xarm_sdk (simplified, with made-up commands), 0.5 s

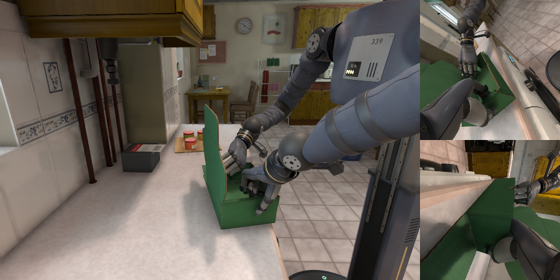R 493 -115 947, 81 -5 -59, 8 100 1, 0, tips 15 41 124, 21 53 126, 4 53 124, -12 53 120, -28 51 109. L 453 93 958, 22 -4 -97, 9 100 -2, 5, tips 16 -38 123, 23 -58 124, 6 -57 124, -10 -41 58, -21 -40 53. Base. Camera 680 547 1305, -22 -92 -32, -97 24 -1
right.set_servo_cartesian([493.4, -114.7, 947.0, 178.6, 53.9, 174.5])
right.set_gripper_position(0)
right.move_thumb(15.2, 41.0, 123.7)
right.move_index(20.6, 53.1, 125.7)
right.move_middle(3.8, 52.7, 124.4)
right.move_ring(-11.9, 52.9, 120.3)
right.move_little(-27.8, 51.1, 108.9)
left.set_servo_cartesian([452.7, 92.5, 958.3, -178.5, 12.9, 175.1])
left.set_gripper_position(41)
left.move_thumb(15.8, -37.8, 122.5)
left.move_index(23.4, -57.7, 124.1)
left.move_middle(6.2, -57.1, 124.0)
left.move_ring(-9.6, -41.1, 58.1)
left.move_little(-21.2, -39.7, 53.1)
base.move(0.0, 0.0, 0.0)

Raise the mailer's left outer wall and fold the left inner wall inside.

right.set_servo_cartesian([493.2, -113.7, 946.0, 178.6, 53.8, 174.6])
right.move_thumb(19.2, 69.7, 109.4)
right.move_index(19.4, 34.1, 116.7)
right.move_middle(4.4, 45.8, 120.9)
right.move_ring(-12.1, 52.1, 119.9)
right.move_little(-27.7, 51.2, 108.9)
left.set_servo_cartesian([454.5, 95.0, 960.4, -162.7, 12.8, 175.1])
left.set_gripper_position(0)
left.move_thumb(17.8, -62.4, 111.0)
left.move_index(20.8, -46.2, 119.3)
left.move_middle(5.4, -45.3, 117.9)
left.move_ring(-10.6, -42.1, 56.1)
left.move_little(-21.5, -41.7, 50.5)
